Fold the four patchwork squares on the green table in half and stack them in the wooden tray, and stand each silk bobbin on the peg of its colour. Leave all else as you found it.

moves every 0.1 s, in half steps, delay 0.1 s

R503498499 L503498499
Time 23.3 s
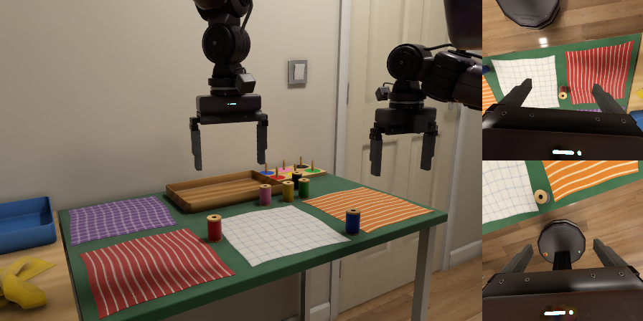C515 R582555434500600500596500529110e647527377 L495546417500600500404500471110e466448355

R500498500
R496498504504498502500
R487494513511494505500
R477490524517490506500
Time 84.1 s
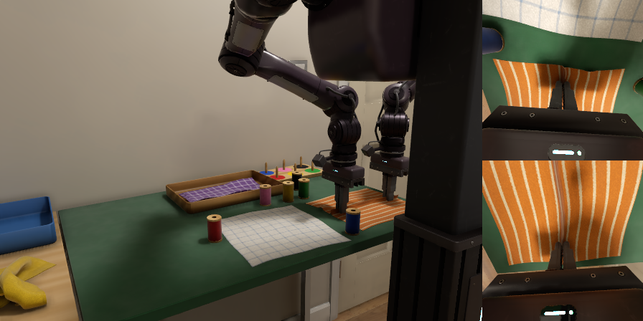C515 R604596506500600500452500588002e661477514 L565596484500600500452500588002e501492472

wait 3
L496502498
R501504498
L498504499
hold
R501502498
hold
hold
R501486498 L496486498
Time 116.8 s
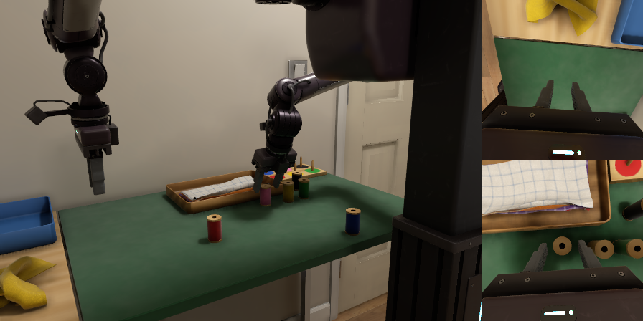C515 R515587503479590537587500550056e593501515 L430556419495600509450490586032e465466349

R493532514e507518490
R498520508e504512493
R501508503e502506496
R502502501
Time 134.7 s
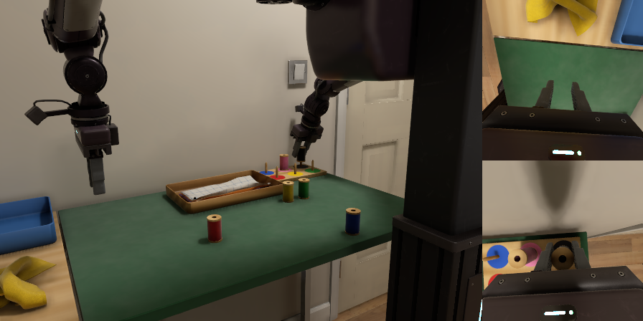C515 R552583596478590538587500550032e621492524 L430556419495600509450490586032e465466349

R503510499
R503510499
R502510496
R503508499
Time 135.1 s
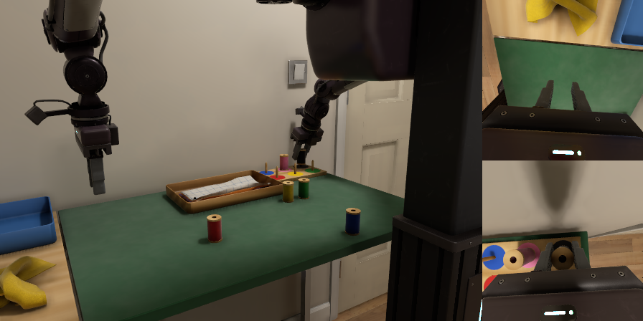C515 R552586595478590538587500550032e620493523 L430556419495599509450490586032e465466349

R503508499
R503510499
R503508499
hold
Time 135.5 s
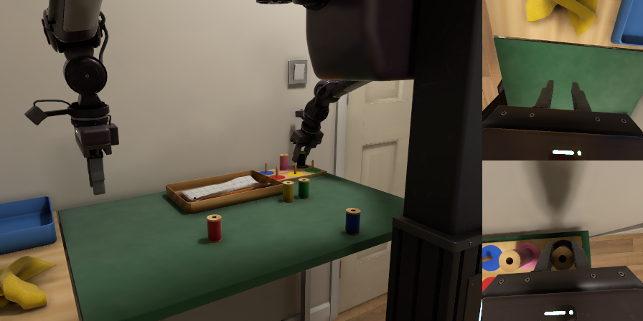C515 R552588596478590538587500550033e618494523 L430556419495599509450490586032e465466349

R504498497
hold
hold
hold
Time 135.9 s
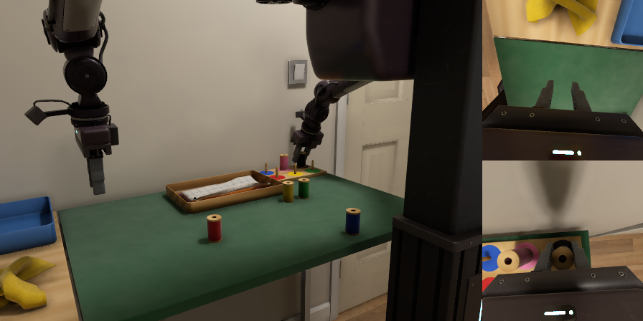C515 R552588595478590538587500550032e619494523 L430556419495599509450490586032e465466349

hold
hold
R501498498500500500525
hold
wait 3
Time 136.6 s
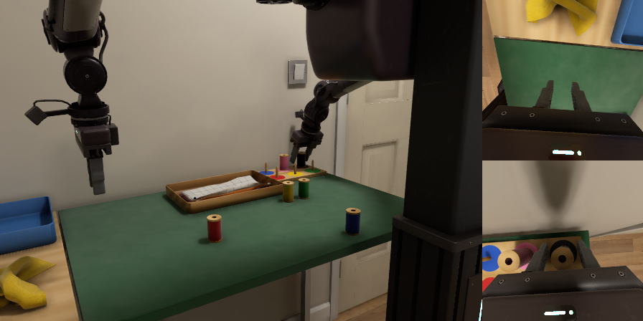C515 R552588595478590538587500550057e618494523 L430556419495599509450490586032e465466349

hold
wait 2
R504490496
R507466490
R512442484
